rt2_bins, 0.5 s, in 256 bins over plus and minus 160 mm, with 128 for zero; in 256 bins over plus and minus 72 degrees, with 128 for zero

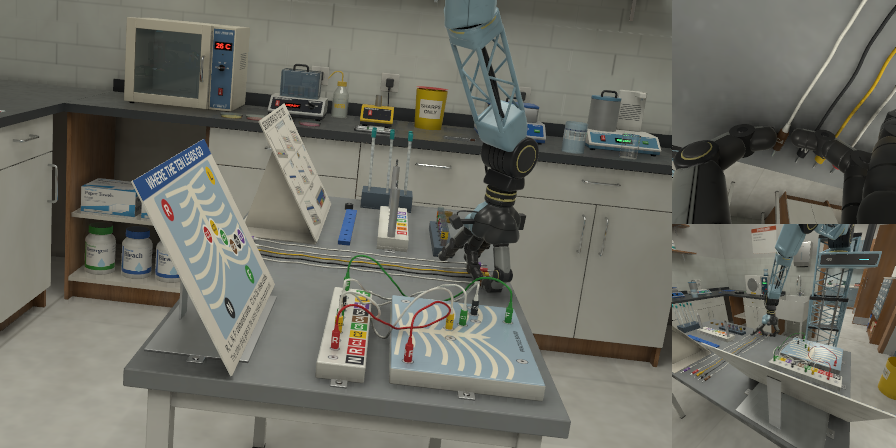R 349 -424 805, 2 -12 -99, 20 -97 12, 15, tips 0 -20 157, 30 121 160, 0 18 160, -30 119 162. Camera 908 1137 1298, -15 -96 -24, -99 13 9

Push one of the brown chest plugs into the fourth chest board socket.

0 128 127 128 128 128 128 255 128 132 127 128 128 128 128 122 126 128 128 128
